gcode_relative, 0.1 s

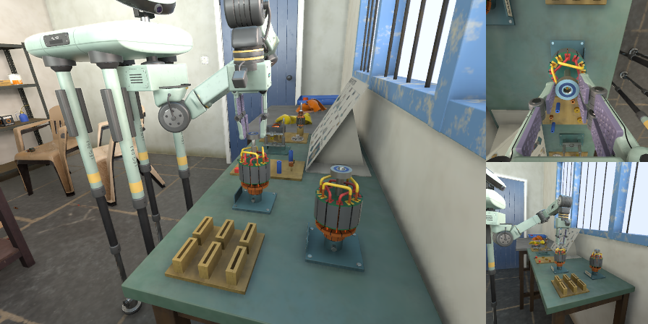R 608 -193 200, -1 11 -99, -99 -12 0, 32. Base. Camera 822 -716 341, -40 84 -37, 91 41 -5

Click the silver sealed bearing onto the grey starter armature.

G91 G1 X0.2 Y-0.2 Z-2.5 A0.0 B0.0 C0.0 S0.0
